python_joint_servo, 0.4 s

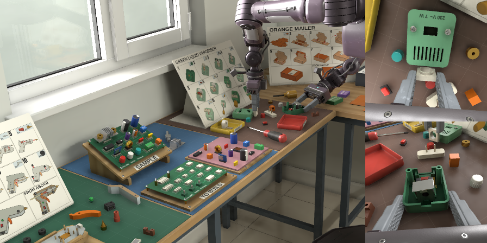R joints 61 48 -121 85 14 27 -125, 450 -84 759, 21 87 -45, 97 -23 -1, 65. L joints 86 18 -118 73 -61 5 -1, 528 107 792, -1 0 -100, 52 -85 0, 29. Torso joints 743. Base. Camera -827 1508 1478, 75 -56 -36, -62 -78 -6
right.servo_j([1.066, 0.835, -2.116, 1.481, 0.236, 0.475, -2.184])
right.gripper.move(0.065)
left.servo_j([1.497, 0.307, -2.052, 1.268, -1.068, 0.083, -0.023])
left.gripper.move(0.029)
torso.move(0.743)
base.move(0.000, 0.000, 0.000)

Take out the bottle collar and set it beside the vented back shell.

right.servo_j([1.065, 0.833, -2.116, 1.478, 0.236, 0.475, -2.183])
right.gripper.move(0.056)
left.servo_j([1.475, 0.293, -2.062, 1.233, -1.048, 0.076, -0.042])
left.gripper.move(0.040)
